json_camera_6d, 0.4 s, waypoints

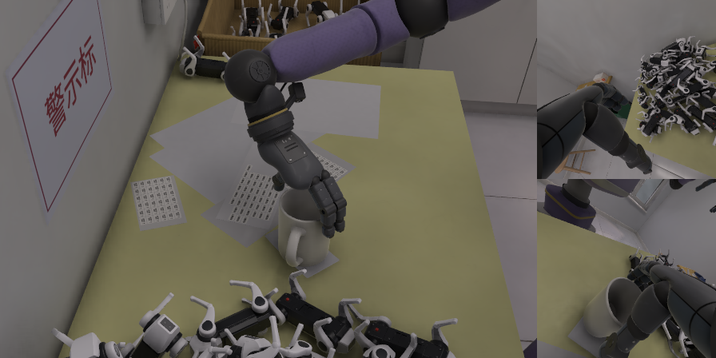R 52 39 937, 2 79 61, 62 47 -62, 83, tips 17 -19 100, 26 100 102, 7 100 102. L 280 76 504, -2 77 64, 77 -40 50, 83, tips 17 11 104, 26 -92 107, 7 -92 107. Camera 716, 2 -77 -64
{"right": {"position": [0.052, 0.039, 0.937], "rotation": [0.781, -0.393, 0.485, 0.624, 0.472, -0.623], "gripper": 0.083, "thumb": [0.017, -0.019, 0.100], "index": [0.026, 0.100, 0.102], "middle": [0.007, 0.100, 0.102]}, "left": {"position": [0.280, 0.076, 0.504], "rotation": [-0.642, -0.499, 0.582, 0.767, -0.402, 0.501], "gripper": 0.083, "thumb": [0.017, 0.011, 0.104], "index": [0.026, -0.092, 0.107], "middle": [0.007, -0.092, 0.107]}}

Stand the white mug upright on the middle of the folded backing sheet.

{"right": {"position": [0.058, -0.005, 0.901], "rotation": [0.782, -0.393, 0.484, 0.624, 0.472, -0.623], "gripper": 0.082, "thumb": [0.017, -0.019, 0.100], "index": [0.026, 0.101, 0.102], "middle": [0.007, 0.100, 0.102]}, "left": {"position": [0.280, 0.075, 0.504], "rotation": [-0.642, -0.500, 0.581, 0.766, -0.401, 0.502], "gripper": 0.083, "thumb": [0.017, 0.011, 0.104], "index": [0.026, -0.092, 0.107], "middle": [0.007, -0.092, 0.107]}}
